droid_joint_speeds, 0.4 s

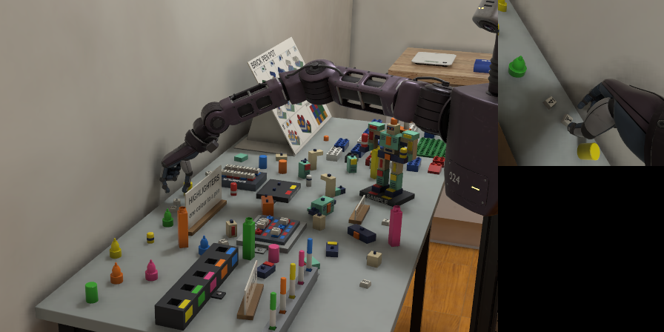R joints 102 70 -129 59 103 -31 10, 521 -568 820, 0 0 -100, 93 -37 1, 17, tips 13 19 105, 13 60 105, 5 37 62, -8 34 55, -18 33 50. Torso joints 568. Base. Camera 1092 1074 1519, -40 -85 -35, -91 42 1

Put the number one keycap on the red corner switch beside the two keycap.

[-0.27, -0.05, 0.11, -0.13, 0.22, 0.11, -0.21, 0.79, 0.000, 0.000, 0.000, 0.000, 0.000, 0.000, 0.000, 0.000, 0.000, 0.000, 0.000, 0.000, 0.000, 0.000, 0.000, 0.000, 0.000, 0.000, 0.000]
